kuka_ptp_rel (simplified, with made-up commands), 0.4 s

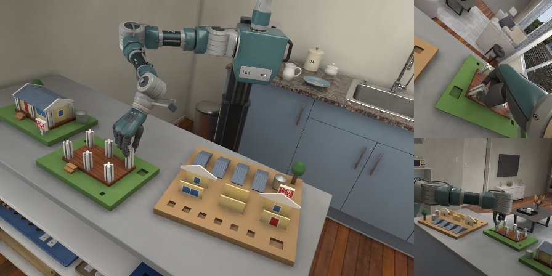R joints 85 79 -98 106 48 -62 72, 530 -423 956, 1 -3 -100, 85 -52 2, 6, tips 15 32 124, 15 62 125, 7 44 71, -10 40 63, -22 39 57. Torso joints 730. Base. Camera 1323 -265 1538, -85 9 -53, 1 99 15

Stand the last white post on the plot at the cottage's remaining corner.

PTP_REL {A1 -1.01, A2 -0.34, A3 -0.34, A4 -0.47, A5 -0.91, A6 0.98, A7 0.88}
GRIP(2.0)
